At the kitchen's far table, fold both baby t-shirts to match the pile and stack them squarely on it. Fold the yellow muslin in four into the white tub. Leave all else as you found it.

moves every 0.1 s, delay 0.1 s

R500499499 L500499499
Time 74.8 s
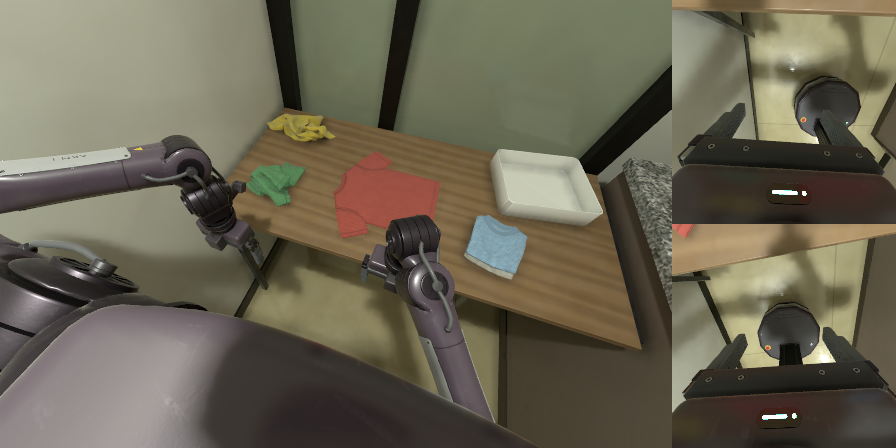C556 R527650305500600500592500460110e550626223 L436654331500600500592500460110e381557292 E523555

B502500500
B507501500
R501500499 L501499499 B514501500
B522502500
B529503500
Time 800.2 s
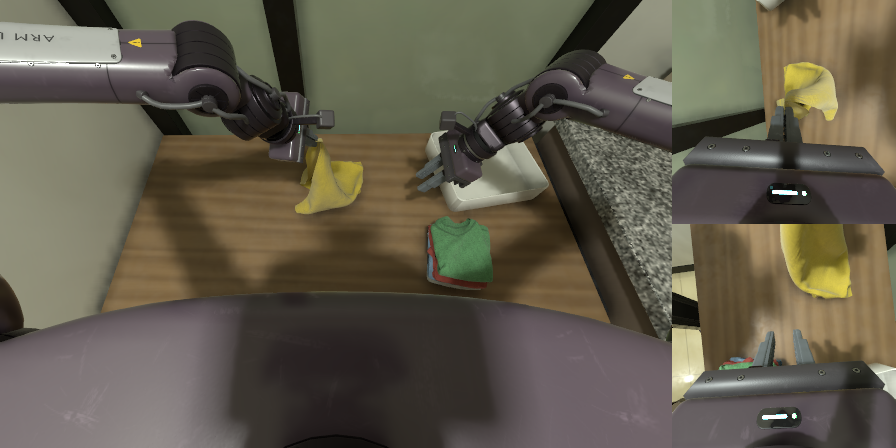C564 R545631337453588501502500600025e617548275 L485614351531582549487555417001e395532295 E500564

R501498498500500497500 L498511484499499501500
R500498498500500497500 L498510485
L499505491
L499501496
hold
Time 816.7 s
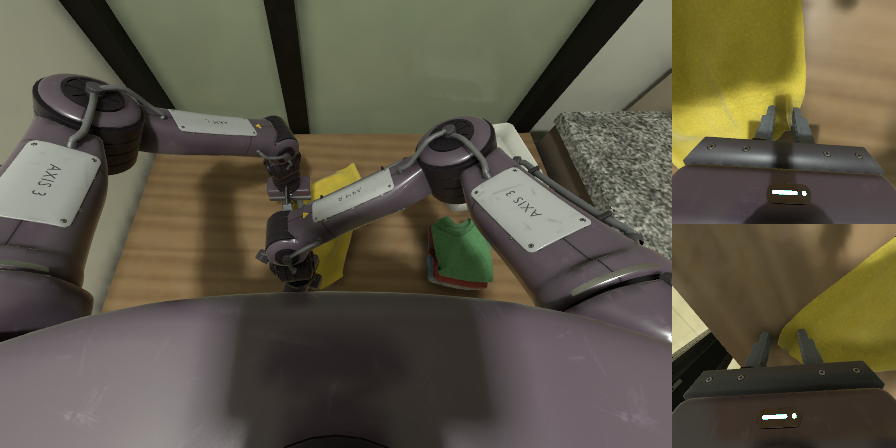C564 R477681289501600501532498595039e538574306 L467681348501600500400501497023e424562309 E500564

R501500499
R501501499 L501500499
R501502499 L501501499
R501502499 L501501499
R501503499 L500501499
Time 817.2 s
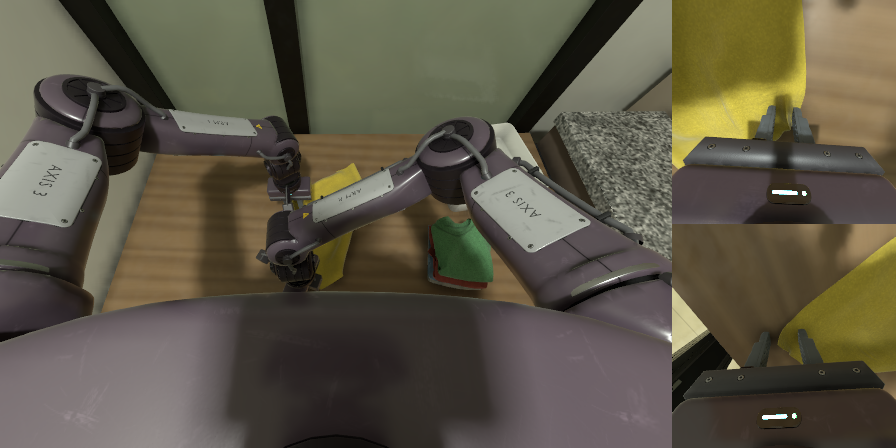C564 R477682289501600501532498595039e538575305 L467681348501600500400501497023e424563309 E500564

R501503499 L500501499
R501502499 L500502499
R501503499 L501502499
L501502499
hold
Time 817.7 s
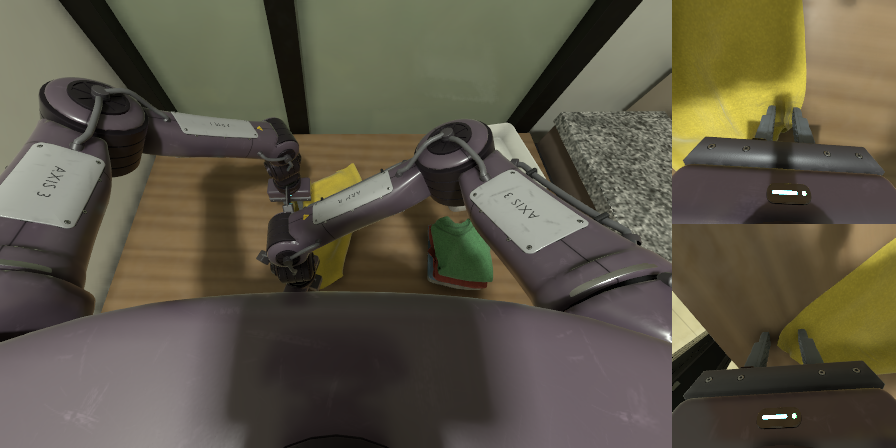C564 R477683289501600502532498595040e538575305 L467682348501600501400501497023e425563309 E500564

R501502499
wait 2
R501502499500500500493 L500500499500500501496
R501502500 L500501499
R501502501499500500487 L500501499500500500490
R502502502 L500502499
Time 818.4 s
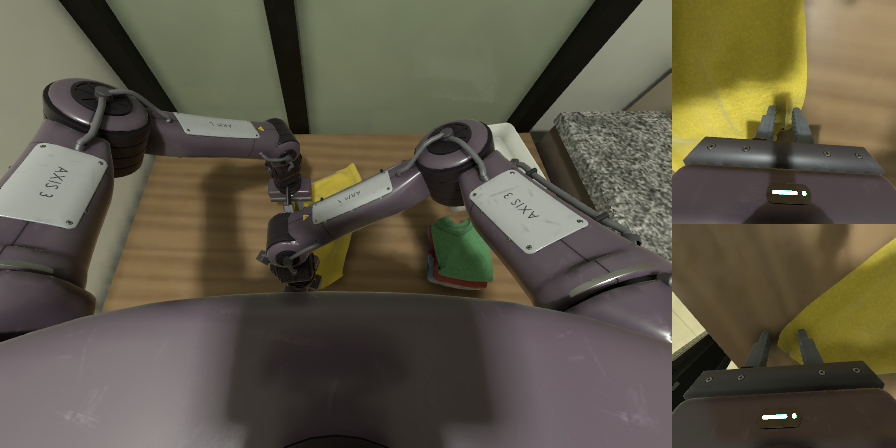C564 R477683289501600502532498595040e538575306 L467682348500600501400500497015e425564309 E500564

R502502502500500500481 L500502499500500500497
R501502500
R501502500500500500490 L499502498500500501497
R502502501
R502502501499500500497 L499502498500500501497
